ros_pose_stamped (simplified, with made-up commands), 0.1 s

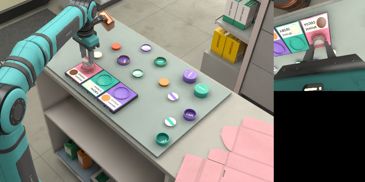R 577 234 86, 0 0 -100, 9 100 0, 36. Base. Camera -144 -603 1014, 55 44 -72, 64 -77 2
pose: {position: {x: 0.5769, y: 0.2335, z: 0.0864}, orientation: {x: 0.046, y: 0.999, z: 0.001, w: 0.000}}
gripper: {position: 0.0362}
base: {forward: 0.0000, left: 0.0000, turn_left: 0.000}

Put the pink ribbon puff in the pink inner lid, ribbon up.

pose: {position: {x: 0.5764, y: 0.2319, z: 0.0786}, orientation: {x: 0.046, y: 0.999, z: 0.000, w: 0.000}}
gripper: {position: 0.0353}
base: {forward: -0.0003, left: -0.0001, turn_left: 0.000}
